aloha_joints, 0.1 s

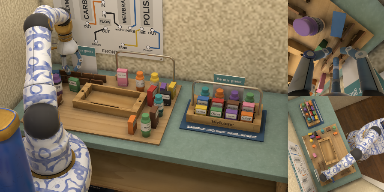R joints -25 54 -15 62 12 66 10, 626 180 87, -2 -1 -100, 100 1 -2, 25, tips 0 -20 146, 18 10 146, -18 10 146. Torso joints 536. Base. Camera -830 -599 1091, 78 24 -58, 27 -96 -3
[-0.439, 0.946, -0.254, 1.090, 0.218, 1.152, 0.180, 0.17, 0.000, -0.020, 0.146, 0.018, 0.010, 0.146, -0.018, 0.010, 0.146, 0.536, 0.000, 0.000, 0.000]

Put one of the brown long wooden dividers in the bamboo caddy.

[-0.440, 0.957, -0.253, 1.094, 0.223, 1.127, 0.188, 0.18, 0.000, -0.020, 0.146, 0.018, 0.011, 0.147, -0.018, 0.011, 0.147, 0.536, 0.000, 0.000, 0.000]
